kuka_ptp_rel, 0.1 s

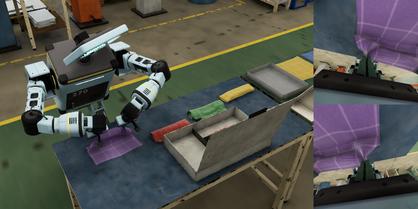R joints 121 26 -93 92 120 -100 68, 421 -100 78, -56 0 -83, 1 -100 0, 3. L joints 132 20 -109 90 131 -90 64, 419 75 77, -55 2 -83, -1 -100 -1, 3. Torso joints 343. Base. Camera 1707 -473 1272, -68 41 -61, 52 86 -1

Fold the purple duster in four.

R: PTP_REL {A1 -0.76, A2 -1.24, A3 -0.15, A4 -3.59, A5 0.46, A6 -1.46, A7 -2.02}
R: GRIP(5.3)
L: PTP_REL {A1 -1.25, A2 -1.17, A3 0.00, A4 -3.67, A5 0.56, A6 -1.90, A7 -1.89}
L: GRIP(0.0)
